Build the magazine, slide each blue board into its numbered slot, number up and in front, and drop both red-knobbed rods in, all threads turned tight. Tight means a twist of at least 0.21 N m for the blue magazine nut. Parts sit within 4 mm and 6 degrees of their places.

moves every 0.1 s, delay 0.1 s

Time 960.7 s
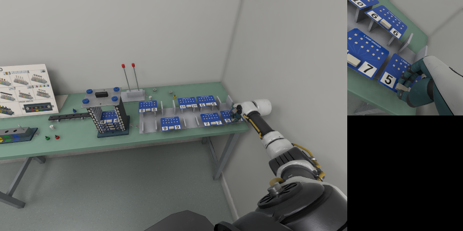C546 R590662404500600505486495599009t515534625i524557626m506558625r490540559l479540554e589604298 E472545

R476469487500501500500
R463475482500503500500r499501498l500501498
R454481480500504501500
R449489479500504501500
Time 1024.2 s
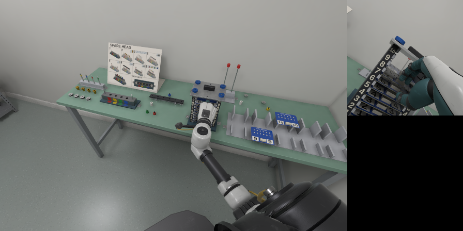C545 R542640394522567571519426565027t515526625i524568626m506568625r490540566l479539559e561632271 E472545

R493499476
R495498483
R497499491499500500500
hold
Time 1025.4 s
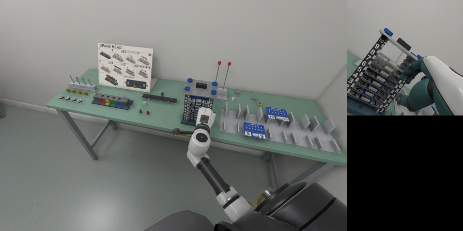C546 R539641385521570569520428567028t515525625i524568626m506568625r490540566l479539559e560633264 E472545

B488511456
B492507472
hold
hold
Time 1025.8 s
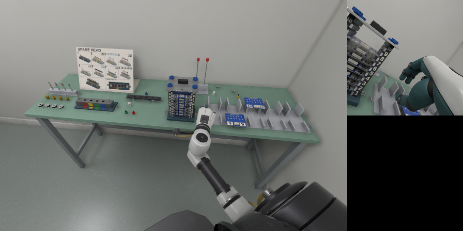C545 R540640387521569569520428566028t515525625i524568626m506568625r490540566l479539559e561633268 E472545

hold
hold
hold
hold
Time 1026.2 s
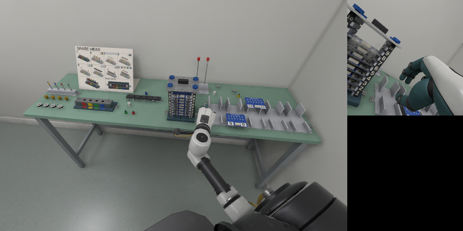C546 R539640386521570569520428567028t515525625i524568626m506568625r490540566l479539559e560633265 E472545

hold
hold
hold
R503500502498500500500
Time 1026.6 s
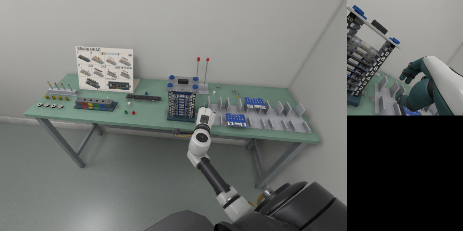C545 R539640386521569569520428567028t515525625i524568626m506568625r490540566l479539559e560633266 E472545

R509502503496499501500
R519504506493498502500
R529507509490497502500
R539509513487497503500
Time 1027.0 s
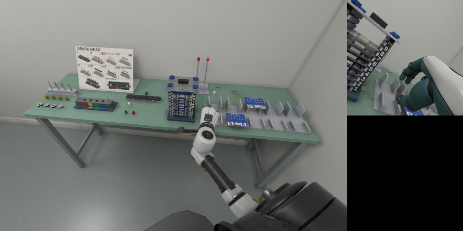C545 R547643388518576563520435573028t515525625i524568626m506568625r490540566l479539559e568631268 E472545

R546511515484496503500
R549511515482496503500
R549511515482496503500
R549511514482496504500
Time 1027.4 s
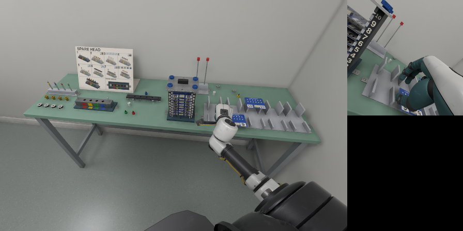C545 R565648394511589544517454587028t515525625i524568626m506568625r490540566l479539559e586618277 E472545

R548513513482496504500
R547514512482497504500
R545516512482497504500
R539517509483497503500
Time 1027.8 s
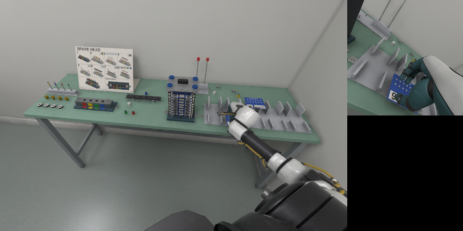C545 R584655398504598521514478597028t515525625i524568626m506568625r490540566l479539559e596606285 E472545

R531517506486497503500
R520514502490497502500
R512509500493498501500
R504504499
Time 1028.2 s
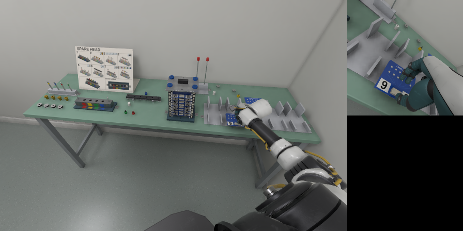C546 R594662400501600506511494599028t515525625i524568626m506568625r490540566l479539559e593604292 E472545

hold
hold
hold
R499502499
R499506499
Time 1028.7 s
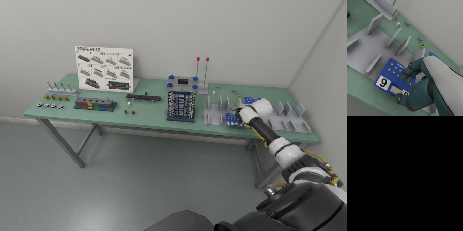C546 R594662400501600505511495599028t515525625i524568626m506568625r490540566l479539559e592604293 E472545

R499511498
R499514498
R500513498500501500500
R499509499
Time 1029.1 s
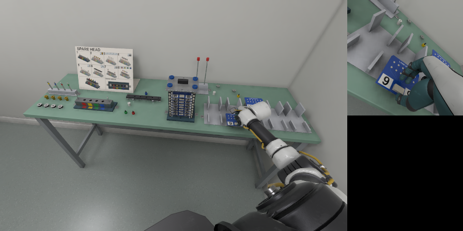C546 R594668399501600505511495599028t515525625i524568626m506568625r490540566l479539559e589607293 E472545

hold
hold
hold
hold
hold
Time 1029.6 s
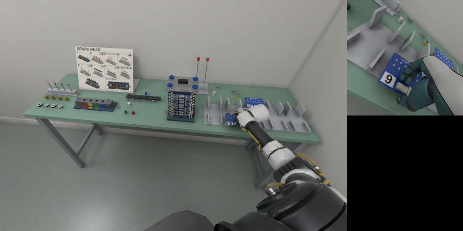C546 R594669400501600505512495599028t515525624i524568625m506568625r490540566l479539559e589608293 E472545

R500500498i499500500
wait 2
Rt500506500i500495500m500495500
hold
Ri500494500m500495500
Rt500505500i500494500m500495500
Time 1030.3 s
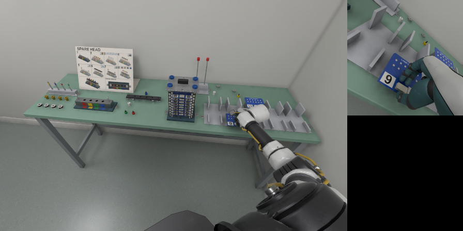C545 R594669400501600506512494599019t515530625i524565626m506564625r490540566l479539559e589608293 E472545

Rt500505500i500494500m500495500
Rt500505500i500493500m500495500
Rt500500499i500493500m500495500
Ri500492499m500499500
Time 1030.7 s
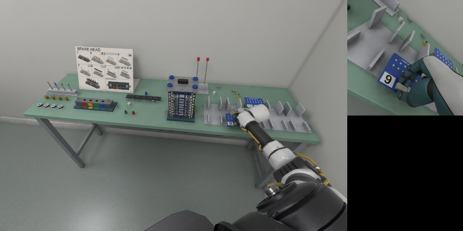C545 R595669400501600506512494599012t515532625i524559626m506559626r490540566l479539559e589608293 E472545

Rt500502499i500495499m500499499
Rt500510498m500498499r500500499
Rt501517496i499496498m500495498r500500497l500500498
Rt502520494i498494497m499493497l501500497
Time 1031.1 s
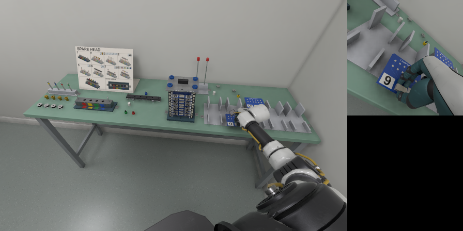C545 R595669400501600505512494599010t515532625i524557626m507557625r490540565l479539559e589608293 E472545

R499497498r500500497
R499491498t502517495r500500497l501501497
R498481498t502516495i499492497r500500497
R494469496r500500497l500500498
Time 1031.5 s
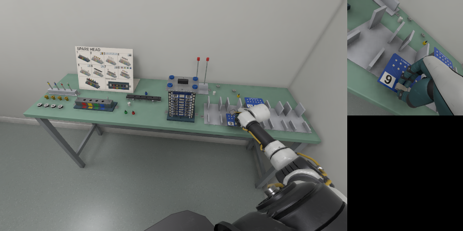C546 R594666399501600505512495599009t515534624i524557626m506558625r490540561l479540555e591606292 E472545

R484464492r500500497l500500498
R471463489
R458467487r500501498l500501498
R452470486
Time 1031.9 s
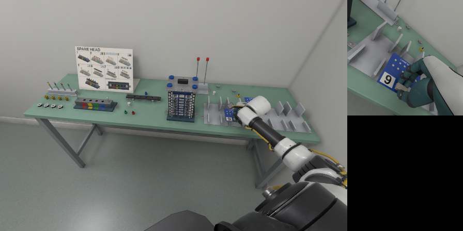C545 R584653395501600505512495599009t515533624i525557626m506558625r491540558l479540553e598600289 E472545

R447474485
R445476484r499501499l500501499
R444478485
R444480486
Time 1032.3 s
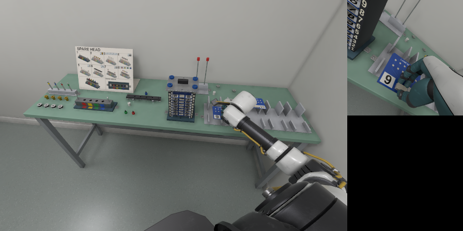C546 R564644389501600505512495599009t515533624i525557626m506558625r490541557l478541552e593607288 E472545

R443481487i498492497r500501499l500501499
R443483487
R442483488
R442484489
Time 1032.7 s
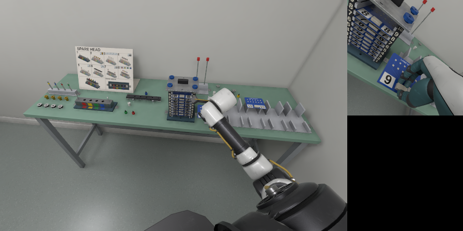C546 R541637384501600505512495599009t515533624i524557626m506558625r490542556l478542551e569622290 E472545

R442484491
R442486493
R446486498
R455487504
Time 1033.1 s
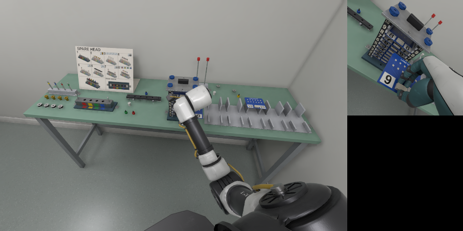C545 R519632382501600505512495599009t515533624i524557626m506558625r490542556l478542551e539627291 E472545

R470489512
R486494519
R497496522
R502497519m500492496r500501499
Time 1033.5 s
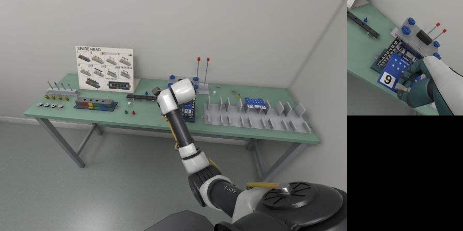C546 R512629389501600505512495599009t515533624i524557626m506558625r490542556l478542551e529623297 E472545

R501497513
hold
hold
hold
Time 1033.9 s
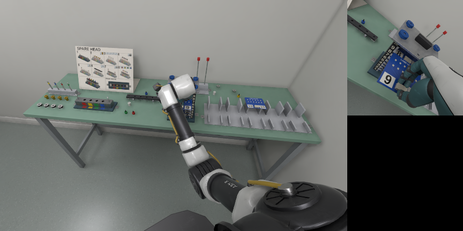C546 R512629392501600505512495599009t515533624i524557626m506558625r490543556l478542551e529622299 E472545

hold
hold
R500499503501500500500
R501499507502501499500
R501499510
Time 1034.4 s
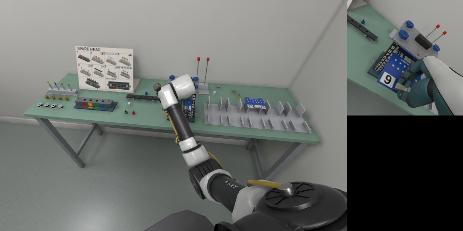C546 R512629393501600505512495599009t515533624i524557626m506558625r490543556l478542551e529621300 E472545

R501499511
R501501510504500499500
R501503510508500499500
R500505508509500499500
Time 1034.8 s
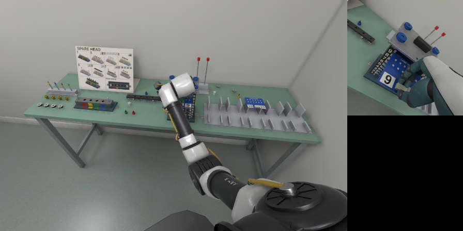C546 R513630398502600509512490599009t515533624i524557626m506558625r490543556l478542551e529621300 E472545

R500503507508500499500
R500501504
R500499501503500500500
R500499499501500500500
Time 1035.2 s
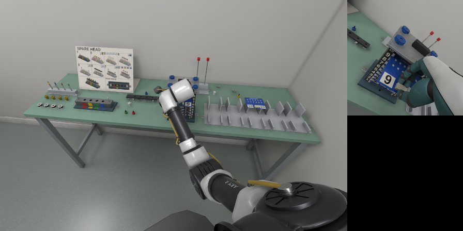C546 R513632401503598518512482598009t515533625i524557626m506557625r490543556l478542551e530622299 E472545

hold
R499498498
R499498498503500500500t501508498i499496499m500496498
R499496499507499500500t500501500i500499500m500499500
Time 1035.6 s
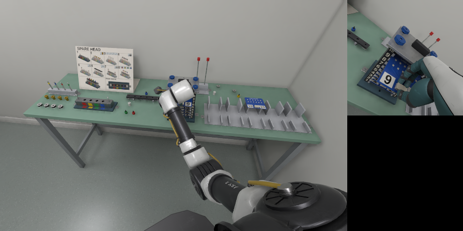C546 R513632401503598520512480597009t515533625i524557626m506558625r490543556l478542551e530622298 E472545

R500495499513499499500t500498500i500502500m500502500
R501494500517499498500t500496500i500504500m500504500
R501495501519499498500t500495499i500507499m500506499r500499502l500499501
R500493503520500498500i500506500m500505500r500498506l501497503
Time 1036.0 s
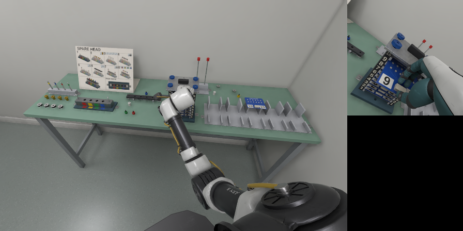C545 R513630403505592539510461591018t515529625i524561626m507561625r490543556l478542551e532627292 E472545

R500494503520500498500i499503500r500499504l500499504
R500496502520500497500t500501500r500499503l501498504
R500497500519500498500r500499505l500499506
R499498499517500498500
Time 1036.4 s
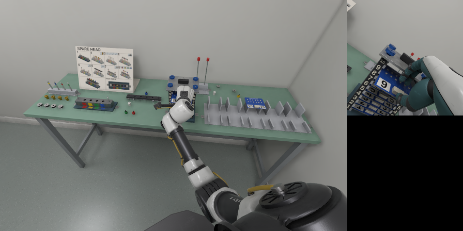C545 R513628405507578562509437578022t515527624i524564626m506564625r490540561l479539556e535630285 E472545

R499499494514500498500t500502500r500500504
R498501485511500499500
R497504479510500499500r500500501
R497509479509500499500t500501500
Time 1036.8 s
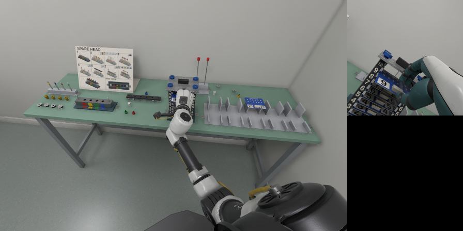C546 R513628401509566574508425566021t515529624i524564626m506564625r490540565l478539559e539633278 E472545

R498516484508500499500
R499521489507500500500
R499521495506499500500
R499513501505499499500
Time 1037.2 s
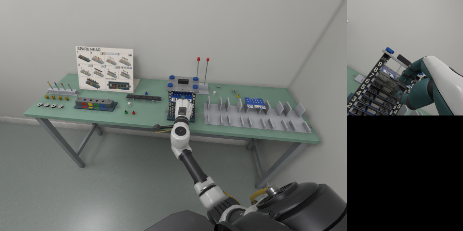C545 R512636396509559580507419558020t515529624i524564626m506564625r490540566l478539559e544634274 E472545

R500505509505500499500
R501498517507500500500
R503497523508500499500
R503497525509500499500
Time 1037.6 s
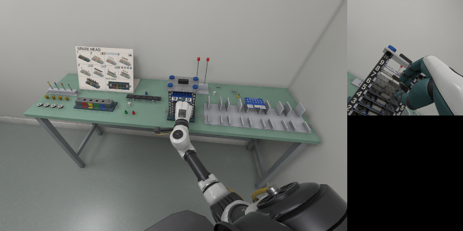C545 R513637403510551585506414551020t515529624i524564626m506564625r490540566l478539559e546632280 E472545

R502498522508500499500
R501498517506499500500
R501498511
hold
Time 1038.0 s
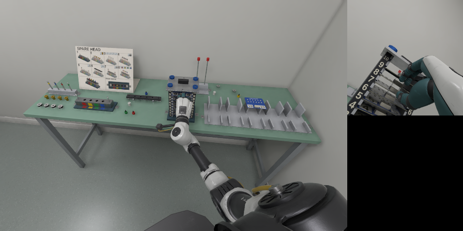C546 R514637410510544589505410543020t515529624i524564626m506564625r490540566l478539559e546629287 E472545

hold
hold
hold
R500498500
hold
